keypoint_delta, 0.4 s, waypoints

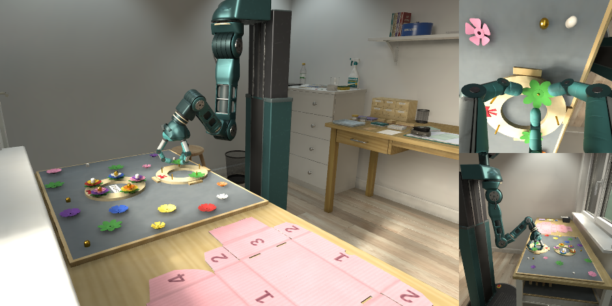R -194 378 1177, 0 100 0, 98 0 19, 46, tips 0 -32 138, 27 16 137, -27 15 137. Base. Camera 416, 0 28 96, 100 0 0

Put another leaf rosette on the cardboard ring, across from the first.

R500512500504500501496500499t500500500i498499499m502499499 B500500500
